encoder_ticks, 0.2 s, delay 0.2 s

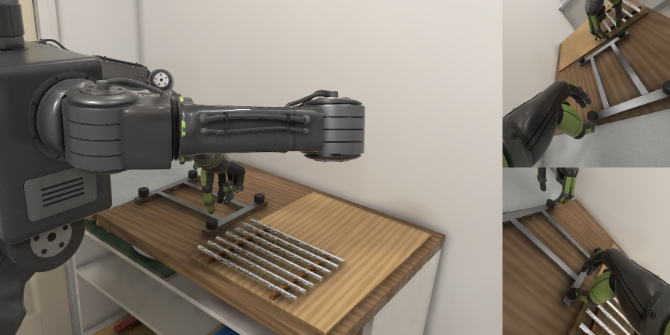R joints 88 38 -107 131 39 -76 91, 400 -77 63, 0 -1 -100, 98 21 0, 35, tips 15 22 124, 24 71 125, 6 72 125, -10 40 66, -21 39 60. L joints 85 43 -97 82 116 -52 -50, 529 151 63, 0 1 -100, -22 98 1, 35, tips 14 -22 124, 24 -72 125, 6 -72 125, -10 -40 66, -22 -39 59. Torso joints 401. Base. Camera -285 -731 524, 72 59 -37, 65 -76 4
3053,2478,836,3535,2497,1183,3086,35,15,22,124,24,71,125,6,72,125,-10,40,66,-21,39,60,3018,2538,940,2981,3365,1455,1477,35,14,-22,124,24,-72,125,6,-72,125,-10,-40,66,-22,-39,59,401,0,0,2048

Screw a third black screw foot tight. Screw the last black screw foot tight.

3136,2522,759,3337,2729,1590,2550,35,15,22,124,24,71,125,6,72,125,-10,40,66,-21,39,60,3093,2637,820,3239,3059,1629,2012,35,14,-22,124,24,-72,125,6,-72,125,-10,-40,66,-22,-39,59,405,0,0,2048
